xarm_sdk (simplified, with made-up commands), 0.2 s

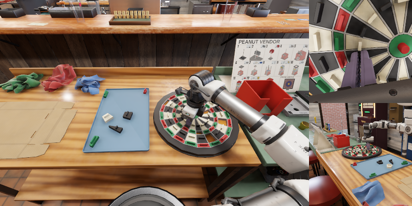R 605 -222 37, 0 0 -100, 73 -69 0, 4. Base. Camera 251 -12 525, 71 -10 -69, -14 -99 0
arm.set_servo_cartesian([605.3, -222.1, 36.8, -180.0, 0.0, 46.5])
arm.set_gripper_position(29)
base.move(0.0, 0.0, 0.0)

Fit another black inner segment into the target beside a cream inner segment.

arm.set_servo_cartesian([606.2, -222.2, 33.6, -180.0, -0.1, 46.5])
arm.set_gripper_position(137)
